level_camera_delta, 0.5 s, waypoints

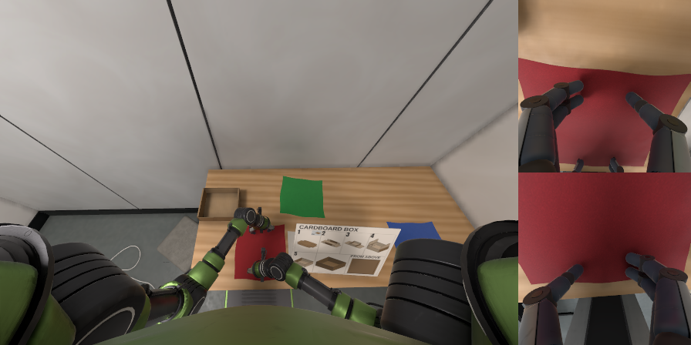R 12 951 72, 0 100 0, 100 0 1, 60, tips 0 -40 146, 12 38 147, -12 38 147. L 12 948 266, 1 100 0, 100 -1 0, 60, tips 0 39 145, 12 -38 146, -12 -38 146. Base. Camera 971, 0 83 56, 100 0 0

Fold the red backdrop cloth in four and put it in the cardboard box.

R499504499500500501501t500500500i500500500m500500500 L500506501500499501500t500500500i500500500m500500500 B500500500
